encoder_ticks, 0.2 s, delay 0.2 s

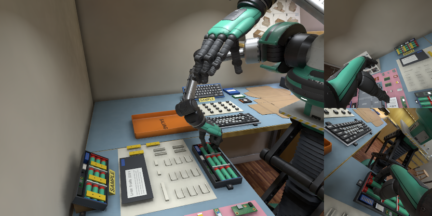R joints 79 51 -96 96 110 -92 -123, 360 -208 34, -1 1 -100, -97 24 2, 13, tips 14 33 124, 23 61 125, 6 61 125, -10 43 56, -22 42 51. L joints 97 13 -56 91 52 -110 60, 519 -9 408, 0 0 -100, -100 0 0, 96, tips 15 12 123, 21 -106 124, 4 -106 125, -13 -107 122, -28 -104 102. Torso joints 261. Base. Camera 833 347 531, -39 -82 -41, -90 44 -3
2949,2627,952,3138,3295,1003,644,13,14,33,124,23,61,125,6,61,125,-10,43,56,-22,42,51,3148,2200,1412,3084,2645,793,2727,96,15,12,123,21,-106,124,4,-106,125,-13,-107,122,-28,-104,102,261,0,0,2048

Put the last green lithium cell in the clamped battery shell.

2958,2635,960,3151,3303,990,654,19,14,29,125,24,64,126,6,63,126,-11,43,55,-21,42,51,3148,2200,1412,3084,2645,793,2727,96,15,12,123,21,-106,124,4,-106,125,-13,-107,122,-28,-104,102,262,0,0,2048
